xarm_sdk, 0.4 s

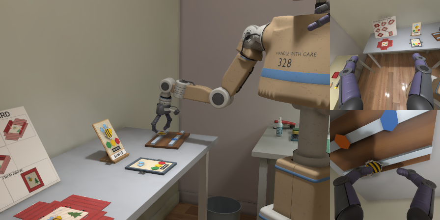R 245 -678 50, 6 -18 -98, 93 36 -1, 51, tips 0 -34 132, 0 33 132. L 347 236 537, 67 -58 -46, -71 -67 -21, 126, tips 0 75 146, 0 -74 147. Base. Camera 1108 801 484, -51 -84 -19, -86 52 0
right.set_servo_cartesian([245.4, -677.7, 49.8, -179.6, 11.0, 111.3])
right.set_gripper_position(344)
right.move_thumb(0.0, -34.2, 132.0)
right.move_index(0.0, 33.3, 132.2)
left.set_servo_cartesian([346.9, 236.2, 537.2, -155.2, -59.4, -68.6])
left.set_gripper_position(850)
left.move_thumb(0.0, 74.6, 146.0)
left.move_index(0.0, -74.1, 146.5)
base.move(0.0, 0.0, 0.0)

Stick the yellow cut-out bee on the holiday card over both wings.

right.set_servo_cartesian([220.5, -703.8, 40.1, -179.8, 0.1, 111.4])
right.set_gripper_position(349)
right.move_thumb(0.0, -34.2, 132.7)
right.move_index(0.0, 33.6, 132.3)
left.set_servo_cartesian([347.0, 234.9, 537.3, -155.2, -59.4, -68.7])
base.move(0.0, 0.1, 0.0)
